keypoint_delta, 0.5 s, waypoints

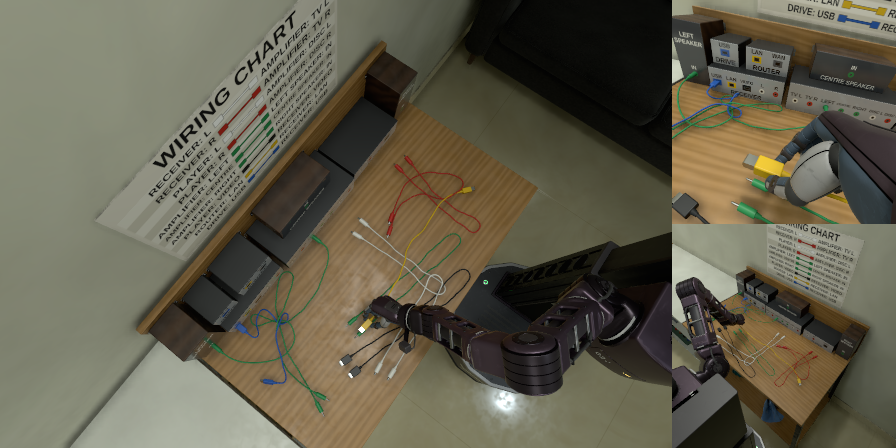R 83 1117 19, -37 86 -34, -67 0 74, 5, tips 13 27 104, 14 51 106, 6 38 53, -8 36 48, -18 35 43. Base. Camera 1240, 0 97 24, 100 0 0

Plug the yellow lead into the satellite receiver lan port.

R499500499498501504504501497t502509497i501491497m500500500r500500500l500500500 B601486463
